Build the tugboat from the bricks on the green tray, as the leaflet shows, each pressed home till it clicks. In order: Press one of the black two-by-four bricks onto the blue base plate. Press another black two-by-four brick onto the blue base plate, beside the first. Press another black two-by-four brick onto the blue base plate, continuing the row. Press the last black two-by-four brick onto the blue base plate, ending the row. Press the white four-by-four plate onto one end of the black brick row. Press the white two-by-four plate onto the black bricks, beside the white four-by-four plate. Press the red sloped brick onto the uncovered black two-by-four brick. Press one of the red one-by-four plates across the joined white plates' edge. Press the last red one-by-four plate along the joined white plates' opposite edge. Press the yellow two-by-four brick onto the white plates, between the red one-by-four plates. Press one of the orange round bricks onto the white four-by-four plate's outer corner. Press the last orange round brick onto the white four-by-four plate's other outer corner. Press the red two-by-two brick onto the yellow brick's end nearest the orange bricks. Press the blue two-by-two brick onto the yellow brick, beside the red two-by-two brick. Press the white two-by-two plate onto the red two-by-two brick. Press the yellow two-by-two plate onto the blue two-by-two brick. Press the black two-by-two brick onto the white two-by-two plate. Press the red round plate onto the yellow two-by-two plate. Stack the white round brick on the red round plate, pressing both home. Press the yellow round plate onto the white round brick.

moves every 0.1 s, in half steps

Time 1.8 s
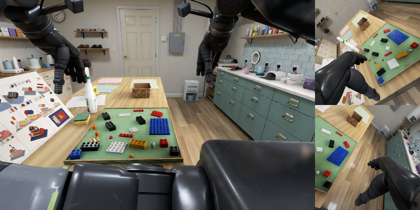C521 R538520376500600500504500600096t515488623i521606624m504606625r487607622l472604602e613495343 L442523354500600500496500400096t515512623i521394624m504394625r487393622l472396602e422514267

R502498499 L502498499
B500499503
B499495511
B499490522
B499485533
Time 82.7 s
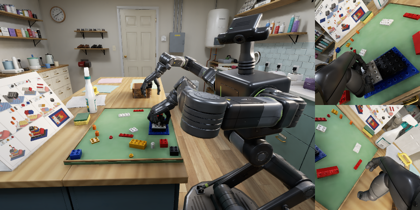C521 R491567484504600501402504479070t515504624i524589625m506590625r490540566l479539560e558529553 L502587416499600501600501502009t517471603i518438605m506456568r490459560l479460555e528536336

L504524499498502491500m500500503l500501502
L504524499t500501502i500499502
Lt500500502i500500502m499500500
L504526499499502493500t500499502i500501502m500500497r500499498l500499498
L502528499499502480500r500500497l501499498
L499532498497500471500t500501502i500500502m500500497r500500497l501499498
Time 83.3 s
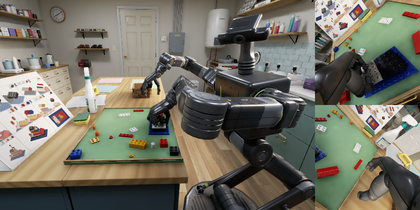C521 R491567484504600501402504479070t515504624i524589625m506590625r490540566l479539560e558529553 L502587416504600501600496501007t518470604i518439605m506456568r490459561l478460555e528537336

L502534499497500487500i500499502r499499499
L510534500499500511500t499503502i499497504m500500501r499499500
L513532500499502527500t499501502i498494505m500500502r500500501l500500501
L513530500498502525500i499495505m500500503r500501502l500501502
L509532498497502505500i500500503
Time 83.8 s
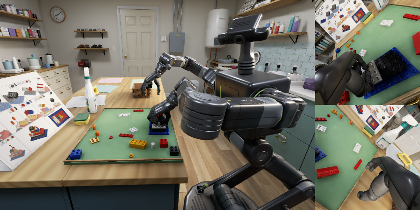C521 R491567484504600501402504479070t515504624i524589625m506590625r490540566l479539560e558529553 L502587416494600501600506501006t517468601i518437606m506457568r490459561l479460555e527537336

L500534497498500481500i500499501r500500501e498510501
L497534497497500468500t500505505i500502501
L499532498497502471500i500500502m500500501r500500501
L504532499496502493500l500500501
L510534500497502513500t499502503m500500502r500500502
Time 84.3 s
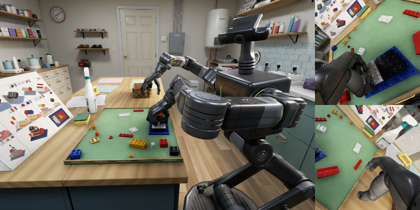C521 R491567484504600501402504479070t515504624i524589625m506590625r490540566l479539560e558528553 L502587416506600501600494502007t518471603i519440603m506457570r490459562l478460556e528536336

L512532498499502514500t499502503i498494505
L510532500498502504500i499498505l501500501
Li499497503
Li500500502
hold
L504526499i500499503m500500501
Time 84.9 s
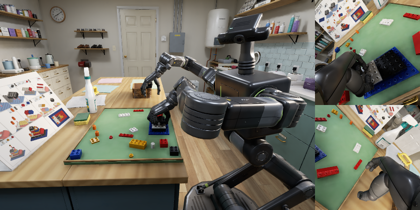C521 R491567484504600501402504479070t515504624i524589625m506590625r490540566l479539560e558528553 L502587416498600501600502501006t518469602i518438605m506457571r490459564l479460558e528537336

L506516498
L506504498r500500501l500500501
L506492498i499496502
L504486499m500500501
L504482499
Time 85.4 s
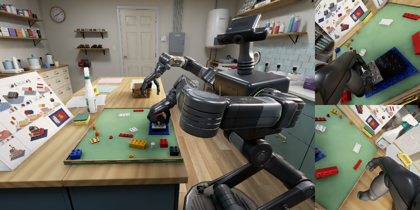C521 R491568484504600501402504479070t515504624i524589625m506590625r490540566l479539560e558529553 L502585416499600500600501501011t517472606i518435607m506457573r490459565l479461558e528536336

L504486499m500500502r500501501l500500501
hold
L502498499r500500501
Le501492502
hold
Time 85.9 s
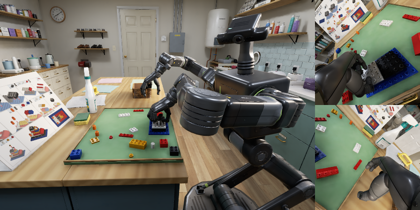C521 R491567484504600501402504479070t515504624i524589625m506590625r490540566l479539560e558528553 L503584416499600500600501501012t517473606i517434607m506457574r490460566l478461559e528534336

hold
hold
Rt500498500i499502501m499494499
Rt500493501i496508501m499474490
Rt500488500i494512500m499461472
Rt500487498i494511498m500464458
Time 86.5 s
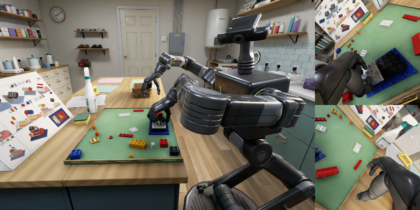C521 R491567484504600501402504479069t515497625i520598626m505562613r490540566l479539560e558528553 L503584416499600500600501501012t517473606i517434607m506457574r490460566l478461559e528534336

Rt500491498i495507498m502481466
hold
Rm500498493
Rm500500495
R500498497t500503501i500497501 L502496496
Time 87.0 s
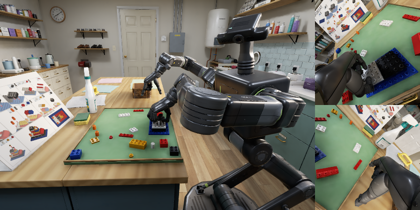C521 R491567484504600501402504479071t515488623i515605624m506543577r490540566l479539560e558528553 L503584416499600500600501501012t517473606i517434607m506457574r490460566l478461559e528534336

R495494494t500508501i500491501 L500488490
R484490487498498501500t500511501i500488501m500500499 L499480480
R470496476498496501500t500512501i500488498 L495472463500502500500
R454506466500496503500t500510497 L491466442500504500500
R438518453501494502500t500506498i500495495e443472462 L489462418500506500500
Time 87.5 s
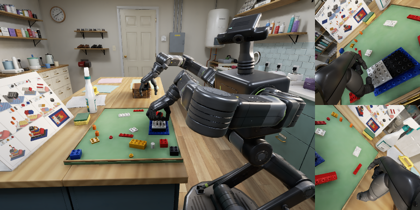C521 R485567480503600500403503477048t515503624i515589624m506543575r490540566l479539560e553525549 L502579409499600500600501499012t517473606i517434607m506457574r490460566l478461559e532532329

R426528445500492503500t500503496e432472450 L487460399500508500500
R415536438500492503500t500502500i500498500 L484460383501510502500
R409544437498492504500t500506501i500495501m500500498r500500498l500500498 L481460373500510500500
R412546441498492504500t500501498i500500499m500500499r500500501l500501500 L480464376500510500500e591510409
R423544447499492506500t500501501i500499499r500500501l500501500 L484472389500508500500e583508428
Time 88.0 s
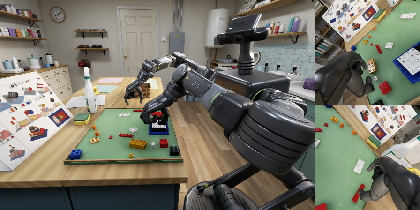C521 R464577465502600500405502470039t515509622i515583621m506543573r490540565l479539559e535522535 L497570381499600500600501491012t517473606i517434607m506457574r490460566l478461559e551533306

R436538457499494506500t500503501i500496499m500500498r500500498l500500499 L487480409500508500500
R451534465498496504500t499499497i500502499m500500501r500500499l500499500 L490486425500506500500
R468526477r500500501 L494496448
R481520487500498503500t499496497 L496500467498502501500
R492510496t500498499r500500501 L500502484
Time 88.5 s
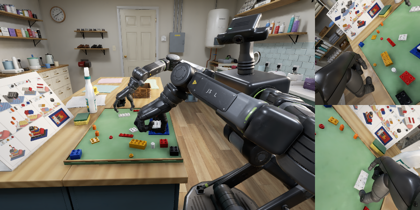C521 R453585457500600500406500467042t515508619i515586620m506543574r490540566l478539559e526525525 L495568364499600500599501487012t517473606i517434607m506457574r490460566l478461559e564536297

R498502501t499499500
Rt501500500
hold
Rt501500500 L501498502
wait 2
R503498503 L503498503
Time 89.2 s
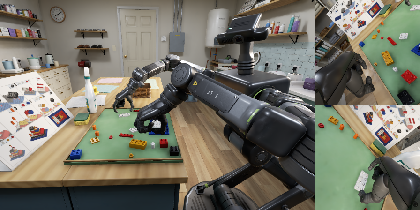C521 R452586457500600500406500467043t515507619i515587620m506543574r490540566l478539559e526525525 L495568364499600500599501487012t517473606i517434607m506457574r490460566l478461559e564536296

L501498504
hold
R501498502
hold
hold
R500510500
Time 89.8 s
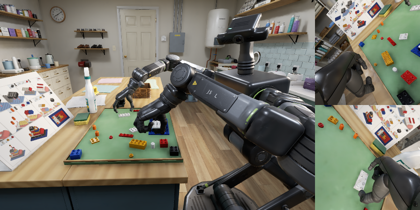C521 R452586457500600500406500467043t515507619i515587620m506543574r490540566l478539559e526525526 L495568364499600500599501487012t517473606i517434607m506457574r490460566l478461559e564536297

R500522500499500498500
R502528499
R502524499
R502518499
R503512500
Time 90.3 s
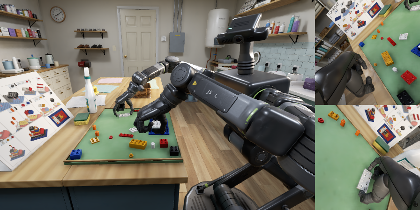C521 R452591457500600500406500467043t515507619i515587620m506543574r490540566l478539559e525527525 L495568364499600500599501487012t517473606i517434607m506457574r490460566l478461559e564536297

R503510503
R501510502
hold
Ri499500500
hold
Rt500505494i500495493
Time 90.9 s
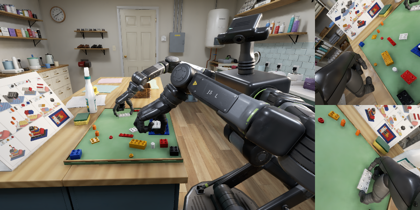C521 R452591456501600500406501467043t515507619i515586619m506543574r490540566l478539559e524528525 L495568364499600500599501487012t517473606i517434607m506457574r490460566l478461559e564536297

Rt500506492
Rt500506492i500496492
R501500502t500502502i500499502 L503496500
Rt500503504i500496503m500500498r500500498l501501499
Rm500500497r500500497l501501498
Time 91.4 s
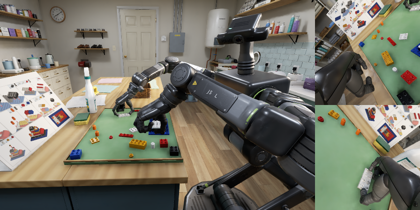C521 R452592457500600500406500467037t515511614i515582615m506543574r490540566l479539559e525528525 L495568364499600500599501487012t517473606i517434607m506457574r490460566l478461559e564536297

Rt501505499i501494498m500500497r500500497l501500497
Rm500500497r500500497l500500498
Rm500500497r500500497l500500498
Rt500505499i500496499m500500497r500501498l500501498
hold
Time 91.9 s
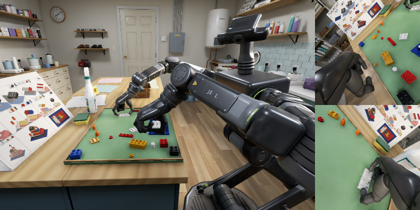C521 R452592457500600500406500467036t515511613i515581613m506544569r490540561l479540555e525528525 L495568364499600500599501487012t517473606i517434607m506457574r490460566l478461559e564536297

R504500502
R507490499r500501499
R513480497500502500500
R527470488500506500500e504478499
R543464477500508500500t500505499i501494498m500501499r500500499l500500499e506472495
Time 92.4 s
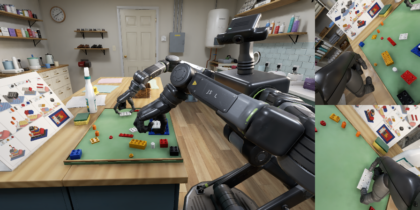C521 R455588455500600500405500469035t515512613i515581613m506544568r490541560l479540554e526526526 L495568364499600500599501487012t517473606i517434607m506457574r490460566l478461559e564536297

R563466466501512502500t500506499m500501498r500501498l500501498e508466494
R576470458501514502500t500507499i501493499m500500497
R591472450500518500500t500508499i501493499m500500497r499501498l500501498
R598474445499518498500
R605480442500520497500m500501498r500501498
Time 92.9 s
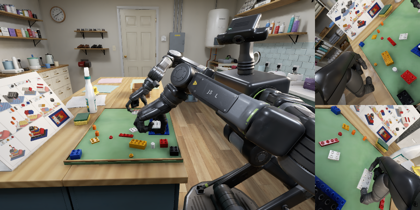C521 R476582444500600499402500482035t515512613i515581613m506544564r490543557l478541552e527518523 L495568364499600500599501487012t517473606i517434607m506457574r490460566l478461559e564536297

R605484442502520499500
R599490447502520499500e485460447
R590492452500516500500e486464442
R573496460500514500500e487470446
R560502469502512499500
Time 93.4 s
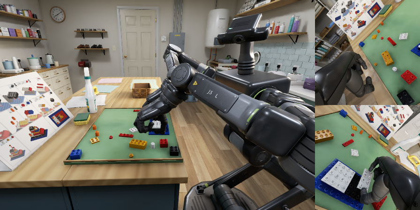C521 R498580432499600500400499497035t515512613i515581613m506545563r490543556l478541551e524509511 L495568364499600500599501487012t517473606i517434607m506457574r490460566l478461559e564536297

R540504480500508497500
R527506488
R515504496499502498500
hold
hold
hold
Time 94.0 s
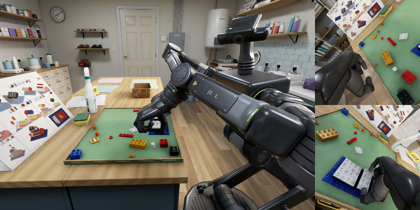C521 R503581430500600500400500500035t515512613i515581613m506545563r490543556l478541551e522508506 L495568364499600500599501487012t517473606i517434607m506457574r490460566l478461559e564536297

R500508500500498500500
R497518497
R500520497500498500500
R502512499
R500506500
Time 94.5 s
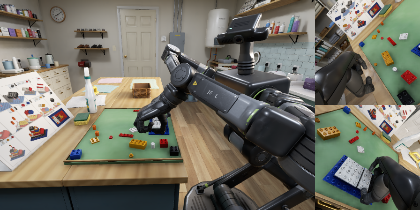C521 R502584429500600500400500499035t514512613i515581613m506545563r490543556l478541551e521510505 L495568364499600500599501487012t517473606i517434607m506457574r490460566l478461559e564536297

R497502500
R502502499t502508499l500500499
R506502498
R503502497
R497502497
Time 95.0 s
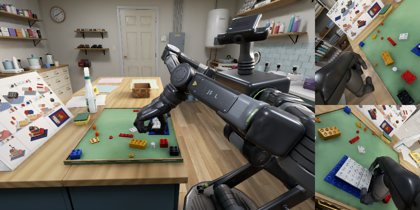C521 R502584429501600500400501499036t515512613i515581613m506545563r490543556l478541551e521510504 L495568364499600500599501487012t517473606i517434607m506457574r490460566l478461559e564536297

R500502497
R506502498
R506502501
R503504503
R500508503
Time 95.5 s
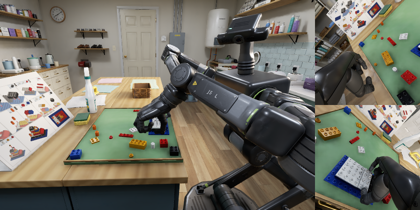C521 R502585428500600500400500499036t515513613i515581613m506545563r490543556l478541551e521510504 L495568364499600500599501487012t517473606i517434607m506457574r490460566l478461559e564536297

R501514502
R501518502
R501522502
R501528502
R503530503
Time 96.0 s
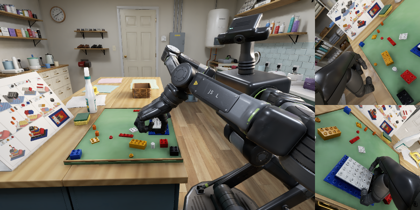C521 R502586428499600499400499499036t514511611i515581612m506545563r490543556l478541551e520511504 L495568364499600500599501487012t517473606i517434607m506457574r490460566l478461559e564536297

R503532503
R503536503
Rt501505502i501495500l501500501
Rt501505502m500499502r500499501l501500502
hold
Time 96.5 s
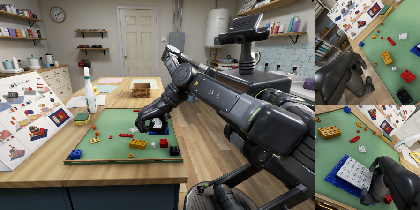C521 R502586428499600499400499499036t514512610i515582611m506544564r490543557l479541552e520512504 L496568364499600500599501487012t517473606i517434607m506457574r490460566l478461559e564536297

Rm500499503r500499502l500499502
hold
R503526503t500503501i500497501
R503516503t500501500i500500501m500500499r500500499l500501499
R503508503t500499502i500501502
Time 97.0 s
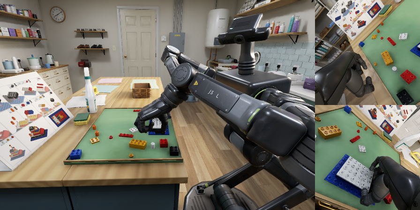C521 R502587428500600499400500499036t514512610i515582610m506544565r490542558l478541553e520512503 L495568364499600500599501487012t517473606i517434607m506457574r490460566l478461559e564536297

R500502503i500501504
R500498503t499497505i500502505e503492497
R501494504t499497506i500502505
R503488503t499495509i500503508m500500503r500500502l501499502
R503480503t499498507i500502506m500500506r500497503l500499503
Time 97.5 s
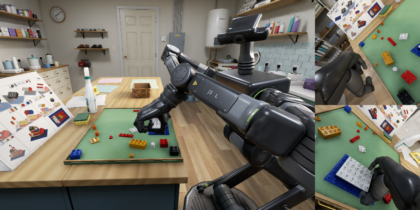C521 R502585428500600500400500499046t513505620i515588620m506544567r490542559l478541553e520510503 L495568364499600500599501487012t517473606i517434607m506457574r490460566l478461559e564536297

R501468502t502501502m500500506r500498506l501498505
R501458502t501502500m500500505
R503464500t502500499m500500504r500501503l501499504
R501480502t501499500r500500502l500500502
R501494502t500499500r500500502
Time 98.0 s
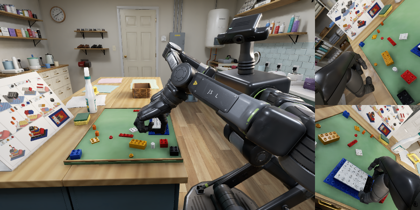C521 R502579428500600500400500499045t515506621i515588622m506544574r490540565l479539559e523507505 L495568364499600500599501487012t517473606i517434607m506457574r490460566l478461559e564536297

Rl500500501
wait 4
R503500503
hold
hold
hold
Rt501500500i501501500m500500501
Rt501496502i502505502m499501512
Rt501490503i505509504m499510532
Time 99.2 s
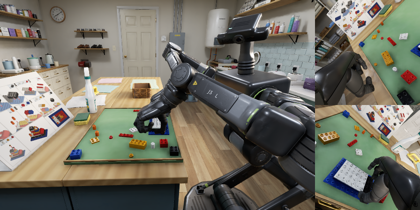C521 R502579429500600500400500499049t515503622i516592623m506543582r490540566l479539560e523507505 L495568364499600500599501487012t517473606i517434607m506457574r490460566l478461559e564536297

Rt502487503i505512503m499538546
Rt500487500i506509501m501559536
Ri504506499m501543516
Ri503504499m501525501
Rm500511499
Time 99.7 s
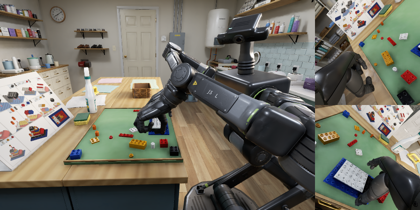C521 R502579429500600500400500499096t515488623i524605624m506601625r490540566l479539560e523507505 L495568364499600500599501487012t517473606i517434607m506457574r490460566l478461559e564536297

Rm500507500
hold
R501496504t500510501i500495501m500493500
R500488510500504500500t500516501i500490501m500488500
R499482521500510500500t500515501i500488501m500488500
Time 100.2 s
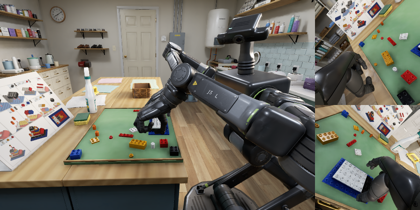C521 R502578430500600500400500500082t515500624i524597626m506597625r490540566l479539560e523507506 L495568364499600500599501487012t517473606i517434607m506457574r490460566l478461559e564536297

R499482537500520500500t500506500i500489500m500489500
R499488555500530500500t500504500i500496500m500495500
R497496572501538502500i500496500m500496500
R498504582501544502500t500505500i499500500m500499500e521496537
R496510583500544500500t500508500i500498500m500497500r500500498l500500498
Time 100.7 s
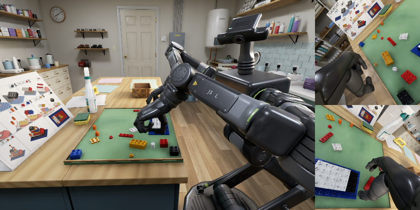C521 R501577445500600500404500530066t515508624i523590626m506589625r490540566l479539560e527506513 L495568364499600500599501487012t517473606i517434607m506457574r490460566l478461559e564536297

R498512577500542500500t500499500i500498500m500499500r499500500l501500500
R498516567500536500500l500500501
R498516548501526502500l500500501
R498516533503516500500r500500501
R501512517502510499500
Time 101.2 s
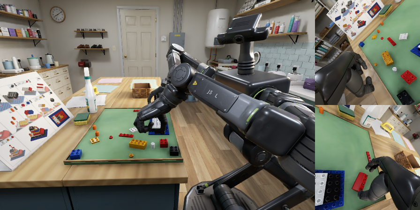C521 R500581458500600500414500551067t515506624i523588626m506588625r490540566l479539560e529509520 L495568364499600500599501487012t517473606i517434607m506457574r490460566l478461559e564536297

hold
hold
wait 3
R500496500
hold
hold
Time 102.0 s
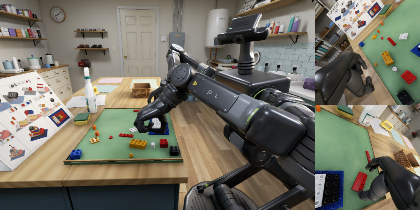C521 R500581458500600500415500553067t515506624i523588626m506588625r490540566l479539560e529509520 L495568364499600500599501487012t517473606i517434607m506457574r490460566l478461559e564536297

R503498500
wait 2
R503514500
R503528500500498500500
R503536500
R501532502
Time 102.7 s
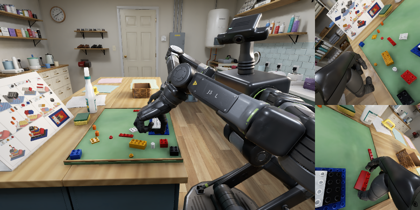C521 R500586458500600500414500552067t515506624i523588626m506588625r490540566l479539560e528511519 L495568364499600500599501487012t517473606i517434607m506457574r490460566l478461559e564536297

R501524502
R503516500
R503508500
hold
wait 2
Rt500506500i500496500m500495500
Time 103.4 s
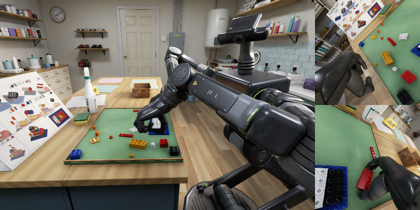C521 R500590458500600500414500552067t515506624i523588626m506588625r490540566l479539560e526513518 L495568364499600500599501487012t517473606i517434607m506457574r490460566l478461559e564536297

hold
Ri500496500m500495500
Rt500505500i500499500m500498500
Rt501518499i500493500m500492499r500501498l500500498
R501498502t502530495i499487499m500487497r500500497l501500497
Rt502533494i499484499m500484497r500500497
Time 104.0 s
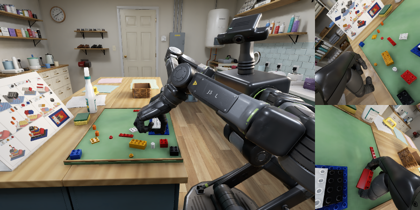C521 R500590458500600500414500552058t516511624i524585626m506584625r490540564l479539558e526513518 L495568364499600500599501487012t517473606i517434607m506457574r490460566l478461559e564536297

Rt502533493i499483498m500482496r500500497l501501497
Rr500500497
Rr500500497l500500498
Rr500500497l500500498
hold
Rr500501497l500501498
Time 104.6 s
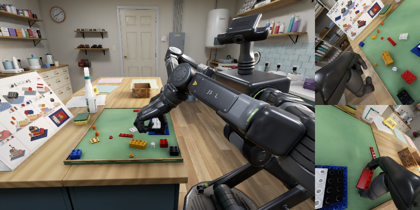C521 R500590458500600500414500552057t516511625i524584626m507584625r490540559l479540554e526513519 L495568364499600500599501487012t517473606i517434607m506457574r490460566l478461559e564536297

R500496500
R502488499500506500500e501490494
R502480499498512501500r500501499l500501498e503482485
R503476495501522502500e495480475
R502476493501532502500e489484465
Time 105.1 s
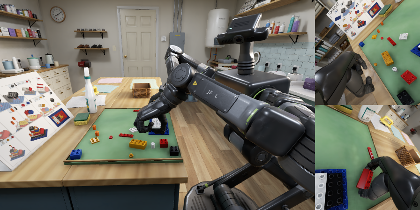C521 R500587458500600500419500558057t516511625i524584626m507584625r490542557l478541551e526511516 L495568364499600500599501487012t517473606i517434607m506457574r490460566l478461559e564536297

R503476487500542500500r500501499e484484456
R503476487500552500500
R503478485500560500500
R504480483500564500500e491472435
R503482482500568500500e495468434
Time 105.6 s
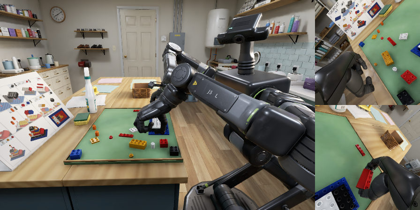C521 R500582454500600500453500588057t516511625i524584626m507584625r490542556l478542551e523506504 L495568364499600500599501487012t517473606i517434607m506457574r490460566l478461559e564536297

R503482482500568500500e496476441
R504484483500568500500e492492452
R503486485500566500500e499484452
R503488485500566500500e501484457
R502488483500568500500e497494461
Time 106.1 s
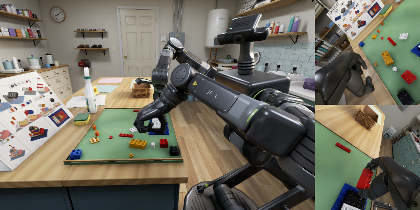C521 R501578449500600501509499600057t516511625i524584626m507584625r490542556l478542551e522501490 L495568364499600500599501487012t517473606i517434607m506457574r490460566l478461559e564536297

R503490485499568498500e491506474
R503492485499568498500
R503492485500566500500
R504494483500566500500
R503494482498568501500
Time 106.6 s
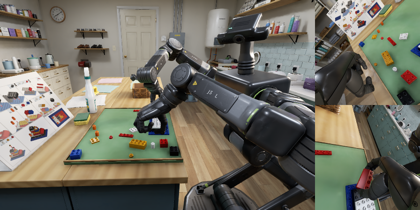C521 R501576445500600501563499578057t516511625i524584626m507584625r490542556l478542551e521503486 L495568364499600500599501487012t517473606i517434607m506457574r490460566l478461559e564536297

R503496485498568501500
R503496485500566500500
R503498485500566500500
R503502485500562500500
R503504487498556501500
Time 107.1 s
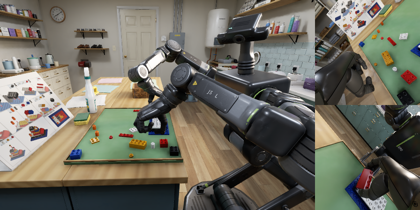C521 R502576440500600501595499532057t516511625i524584626m507584625r490542556l478542551e519505488 L495568364499600500599501487012t517473606i517434607m506457574r490460566l478461559e564536297

R502508490497548500500
R504508492497538500500
R505512496499526498500
R503512497500516500500e493516511
R501508502
